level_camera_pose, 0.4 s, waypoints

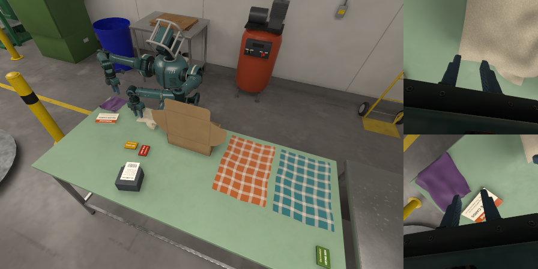R -598 869 1204, 1 100 0, 75 -1 -66, 36. L -436 988 1084, 1 100 -1, 93 -1 -36, 36. Base. Camera 1857, 2 74 68, 100 -2 0
R351717551501600500575499434036 L391747521501600499593499464036 B500500500

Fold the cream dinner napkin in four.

R349718551501600500590499456036 L391753521501600499593499464036
